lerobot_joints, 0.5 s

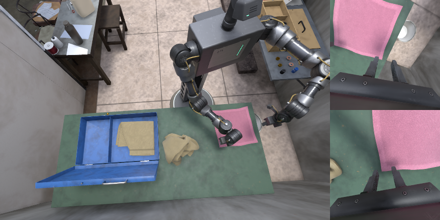R joints 26 -9 -21 73 8 -101 22, 550 -80 77, 0 0 -100, 12 99 0, 37. L joints 93 23 -113 90 -68 3 150, 549 200 213, 0 0 -100, 13 99 0, 36. Torso joints 871. Base. Camera 594 -524 1333, -32 9 -94, 35 94 -3
{"right_j1.pos": 26.4, "right_j2.pos": -9.1, "right_j3.pos": -20.9, "right_j4.pos": 73.2, "right_j5.pos": 7.8, "right_j6.pos": -101.4, "right_j7.pos": 21.9, "right_grip.pos": 33, "left_j1.pos": 93.2, "left_j2.pos": 23.0, "left_j3.pos": -113.3, "left_j4.pos": 90.3, "left_j5.pos": -68.2, "left_j6.pos": 2.8, "left_j7.pos": 150.0, "left_grip.pos": 33, "t1.pos": 871.3, "forward.pos": 0.0, "left.pos": 0.0, "turn_left.pos": 0.0}

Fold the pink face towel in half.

{"right_j1.pos": 28.6, "right_j2.pos": -10.3, "right_j3.pos": -20.0, "right_j4.pos": 65.2, "right_j5.pos": 9.1, "right_j6.pos": -95.6, "right_j7.pos": 23.9, "right_grip.pos": 33, "left_j1.pos": 82.0, "left_j2.pos": 11.6, "left_j3.pos": -119.0, "left_j4.pos": 63.4, "left_j5.pos": -59.0, "left_j6.pos": 5.8, "left_j7.pos": 134.5, "left_grip.pos": 33, "t1.pos": 874.7, "forward.pos": -0.2, "left.pos": 0.0, "turn_left.pos": 0.0}
